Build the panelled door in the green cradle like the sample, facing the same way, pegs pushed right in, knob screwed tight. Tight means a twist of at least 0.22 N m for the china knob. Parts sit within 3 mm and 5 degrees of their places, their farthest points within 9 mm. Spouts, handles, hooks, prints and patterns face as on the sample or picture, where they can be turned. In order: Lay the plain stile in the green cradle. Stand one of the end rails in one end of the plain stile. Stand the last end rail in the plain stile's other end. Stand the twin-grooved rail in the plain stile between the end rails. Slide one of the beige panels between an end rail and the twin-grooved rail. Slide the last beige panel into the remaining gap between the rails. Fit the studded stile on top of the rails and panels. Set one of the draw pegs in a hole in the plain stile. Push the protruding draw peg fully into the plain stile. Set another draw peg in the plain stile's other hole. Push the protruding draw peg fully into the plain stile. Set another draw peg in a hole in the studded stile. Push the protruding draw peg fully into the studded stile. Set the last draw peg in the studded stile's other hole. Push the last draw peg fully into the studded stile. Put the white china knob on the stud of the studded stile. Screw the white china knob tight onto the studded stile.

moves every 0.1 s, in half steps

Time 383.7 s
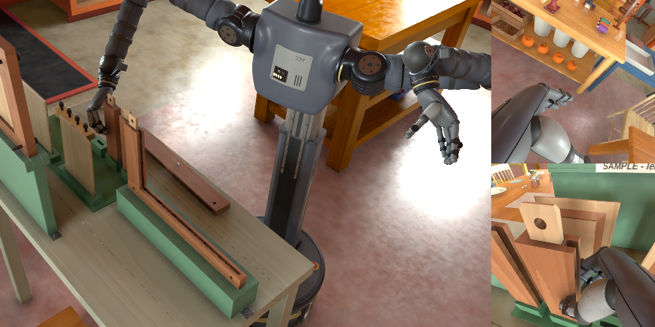C541 R415759585543579456429500430022t515526625i521563626m504563626r487562622l472565609e439661663 L623669475461554426408469525096t515512623i521394624m504394625r487393622l472396602e686659549

Rt501514496i499492497m500498498
Rt502522493i499489497m500497498
Rt502523493i499487496m500495498r501496499
R500500500r501495498
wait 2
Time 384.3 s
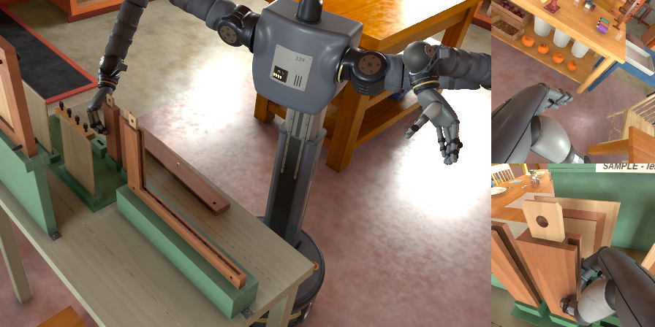C541 R415760585543579456429500430020t515529624i521563626m504564625r487559622l472559609e439661663 L623669475461554426408469525096t515512623i521394624m504394625r487393622l472396602e686659549

R500492500
R500484500
R500474500
R502468500
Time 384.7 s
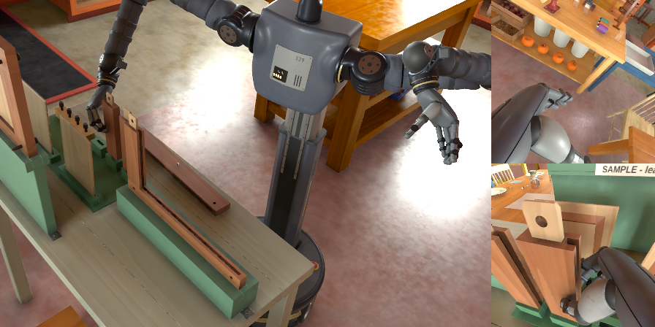C541 R415757585543579456429500430020t515529624i521563626m504563625r487559622l472559609e440658662 L623669475461555426408469525096t515512623i521394624m504394625r487393622l472396602e686659549

R502460500
R506458502
R519460509502502496500
R533462514501502492500
